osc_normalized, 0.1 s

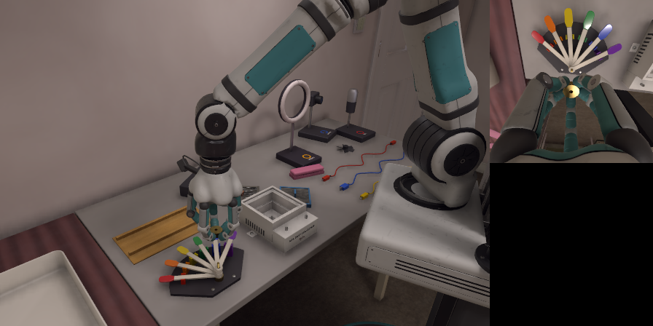R 445 259 147, 3 1 -100, -93 -37 -3, 22, tips 0 -19 147, 17 -5 148, 10 15 147, -12 15 147, -18 -6 146. Base. Camera 119 756 611, 41 -79 -46, -89 -46 0

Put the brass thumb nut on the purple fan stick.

[-0.002, 0.002, -0.075, -0.016, 0.008, 0.009, 0.91, 0.000, 0.000, 0.000, 0.000, 0.000, 0.000, 0.000, 0.000, 0.000, 0.000, 0.000, 0.000, 0.000, 0.000, 0.000, 0.000, 0.000, 0.000]
